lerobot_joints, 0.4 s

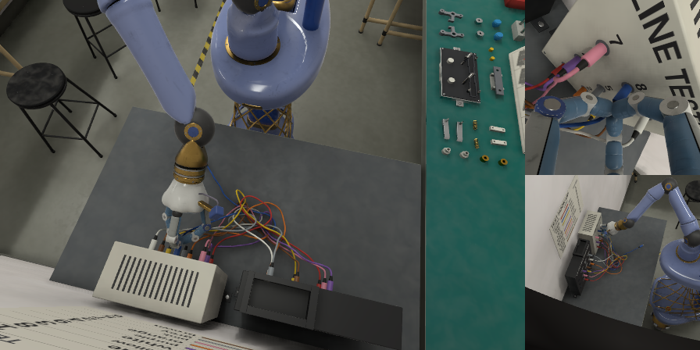R joints 47 50 57 118 48 -36 -13, 648 -18 167, 74 -2 -67, 31 -88 37, 0, tips 0 -7 133, 6 4 131, -7 6 134. Torso joints 576. Base. Camera 727 165 809, -39 -7 -92, -22 98 2
{"j1.pos": 46.8, "j2.pos": 50.0, "j3.pos": 57.2, "j4.pos": 117.8, "j5.pos": 47.6, "j6.pos": -35.5, "j7.pos": -13.4, "grip.pos": 0, "thumb_x.pos": 0.0, "thumb_y.pos": -7.3, "thumb_z.pos": 133.1, "index_x.pos": 6.0, "index_y.pos": 3.6, "index_z.pos": 130.9, "middle_x.pos": -6.9, "middle_y.pos": 6.4, "middle_z.pos": 133.9, "t1.pos": 576.3, "forward.pos": 0.0, "left.pos": 0.0, "turn_left.pos": 0.0}

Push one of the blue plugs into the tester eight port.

{"j1.pos": 47.2, "j2.pos": 49.6, "j3.pos": 57.4, "j4.pos": 118.2, "j5.pos": 47.3, "j6.pos": -35.6, "j7.pos": -13.1, "grip.pos": 21, "thumb_x.pos": 0.0, "thumb_y.pos": -25.0, "thumb_z.pos": 133.2, "index_x.pos": 19.1, "index_y.pos": 11.2, "index_z.pos": 132.5, "middle_x.pos": -21.0, "middle_y.pos": 12.5, "middle_z.pos": 132.6, "t1.pos": 576.5, "forward.pos": 0.4, "left.pos": 0.0, "turn_left.pos": 0.0}
